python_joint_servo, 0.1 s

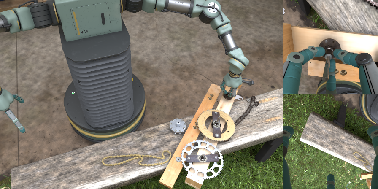R joints 118 67 -112 105 -115 110 91, 439 -399 343, 0 0 -100, 0 100 0, 142, tips 0 -82 147, 71 41 147, -71 41 147. L joints 70 71 -104 64 -104 68 -35, 406 638 69, -1 7 -100, 99 -16 -2, 18, tips 0 15 146, 19 -10 147, -13 -6 146. Torso joints 128. Camera 1134 -75 1196, -60 18 -78, 29 96 -1
right.servo_j([2.056, 1.166, -1.958, 1.838, -2.001, 1.928, 1.584])
right.gripper.move(0.142)
right.move_thumb(0.000, -0.082, 0.147)
right.move_index(0.071, 0.041, 0.147)
right.move_middle(-0.071, 0.041, 0.147)
left.servo_j([1.229, 1.247, -1.807, 1.119, -1.821, 1.189, -0.606])
left.gripper.move(0.018)
left.move_thumb(0.000, 0.015, 0.146)
left.move_index(0.019, -0.010, 0.147)
left.move_middle(-0.013, -0.006, 0.146)
torso.move(0.128)

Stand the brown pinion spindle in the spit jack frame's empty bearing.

left.servo_j([1.329, 1.303, -1.810, 1.202, -1.897, 1.301, -0.611])
left.gripper.move(0.055)
left.move_thumb(0.000, 0.036, 0.146)
left.move_index(0.034, -0.020, 0.146)
left.move_middle(-0.031, -0.018, 0.146)
